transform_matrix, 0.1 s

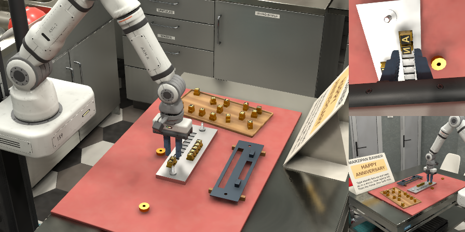R 528 42 936, 1 -1 -100, -100 -3 -1, 23. Base. Camera 1153 -1273 1982, -36 77 -53, 91 41 -2
matrix: 0.034 -0.999 0.006 0.528 -0.999 -0.035 -0.006 0.042 0.006 -0.006 -1.000 0.936; gripper: 0.023
base: 0.000 0.000 0.000

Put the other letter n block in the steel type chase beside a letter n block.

matrix: 0.008 -1.000 0.006 0.530 -1.000 -0.008 -0.006 0.073 0.006 -0.006 -1.000 0.947
